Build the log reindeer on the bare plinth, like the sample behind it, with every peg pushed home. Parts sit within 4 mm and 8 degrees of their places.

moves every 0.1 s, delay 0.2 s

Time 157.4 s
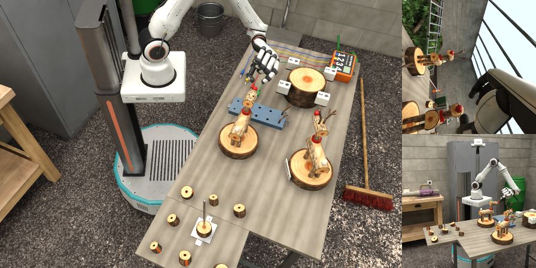C553 R559735496456543422557446438051t524519673i520621677m509562605r486557594l470556584e501643545

Ri501507499
Rt498496499
hold
hold
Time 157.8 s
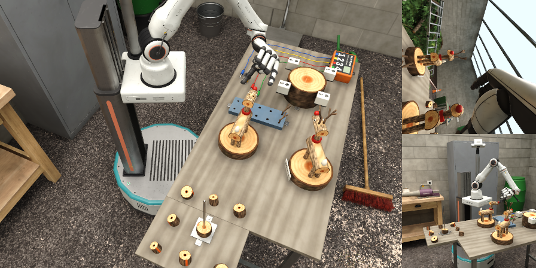C553 R559735496456543422557446438099t522485675i522648676m509562605r486557594l470556584e501643545

hold
R501500499501500500500t500506502i500495502
R504502498503499501500t500512502i500489502
R507504497504499502500t500513501i500489501
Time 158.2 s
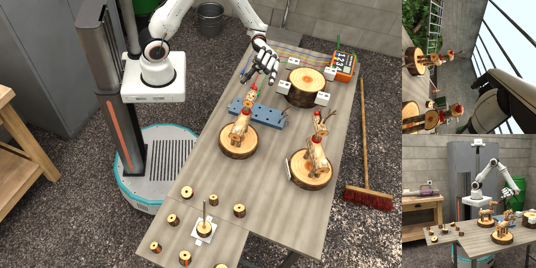C553 R559735496456543422557446438100t521484675i522648676m509562605r486557594l470556584e501643545

R508504497505500502500t500510499i500492499
R509505497506500502500t500509499i500495498
R511506496507499502500t499511500i499492499
R513507496507499503500t499514500i499488500
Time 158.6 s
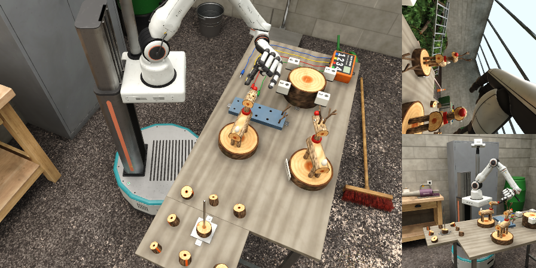C553 R563737495454548425559453434074t522502676i522632678m509562605r486557594l470556584e502643544

R513508496508499503500t500512500i500487500
R514508496508499503500t500510500i500487500
R514508495508498503500t500510500i500488500
R514508495509498503500t500509500i500488500
